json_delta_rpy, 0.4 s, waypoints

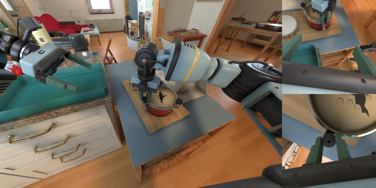R 537 -73 117, 0 1 -100, -51 -86 -1, 27. L 527 157 275, -6 -83 -56, -99 13 -10, 110. Base. Head -7 44. Camera 221 -11 454, 72 -9 -69, -13 -99 0

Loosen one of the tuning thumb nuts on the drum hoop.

{"right": {"position": {"x": 0.0, "y": 0.0, "z": 2.0}, "rotation": {"roll": 0.0, "pitch": 0.0, "yaw": 53.9}, "grip": 0.00}, "left": {"position": {"x": -0.2, "y": -0.1, "z": 0.1}}, "base": {"forward": -0.3, "left": 0.0, "turn_left": 0.0}}
